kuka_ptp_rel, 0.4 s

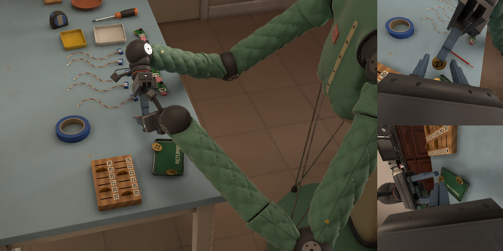R joints 40 13 -31 99 -101 84 36, 771 91 121, -7 83 -55, 23 -52 -82, 1. L joints 34 38 -31 115 -108 64 -18, 764 110 121, 37 -74 -56, -89 -45 0, 50. Torso joints 644. Camera 755 1420 1247, -7 -75 -66, -100 8 1

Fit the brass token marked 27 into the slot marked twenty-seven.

R: PTP_REL {A1 0.92, A2 0.09, A3 -0.93, A4 0.12, A5 -1.91, A6 -0.13, A7 0.61}
R: GRIP(0.0)
L: PTP_REL {A1 -0.29, A2 1.47, A3 1.01, A4 0.76, A5 1.92, A6 0.66, A7 0.36}
